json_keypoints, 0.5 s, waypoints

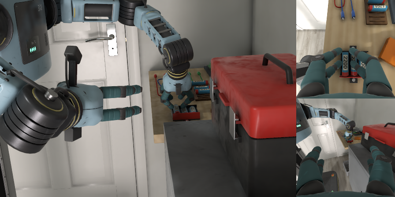R 344 -314 235, 18 97 -19, 98 -19 -5, 112, tips 19 -66 131, 19 66 131, -19 66 131, -19 -66 131. L 462 224 50, -6 57 -82, 99 11 0, 15, tips 19 15 131, 19 -16 131, -19 -16 131, -19 20 131. Base. Camera 498 -986 444, -10 95 -30, 99 8 -6
{"right": {"points": [321.7, -430.2, 257.5, 279.0, -301.6, 238.3, 408.0, -327.0, 232.2], "thumb": [18.6, -65.8, 131.2], "index": [18.6, 65.7, 131.2], "middle": [-18.6, 65.7, 131.2], "ring": [-18.6, -65.7, 131.2]}, "left": {"points": [469.9, 155.4, 148.4, 479.8, 225.5, 50.0, 445.1, 221.6, 49.9], "thumb": [18.6, 15.5, 131.1], "index": [18.6, -15.6, 131.3], "middle": [-18.6, -16.4, 131.0], "ring": [-18.6, 20.0, 131.1]}, "base": [0.0, 0.0, 0.000]}

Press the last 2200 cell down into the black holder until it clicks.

{"right": {"points": [321.2, -430.1, 257.8, 278.4, -301.6, 238.4, 407.5, -327.0, 232.6]}, "left": {"points": [469.0, 154.9, 150.1, 471.4, 224.3, 51.7, 451.6, 222.1, 51.7], "thumb": [18.6, 6.3, 131.2], "index": [18.6, -5.5, 131.3], "middle": [-18.6, -7.7, 131.0], "ring": [-18.6, 20.0, 131.2]}}
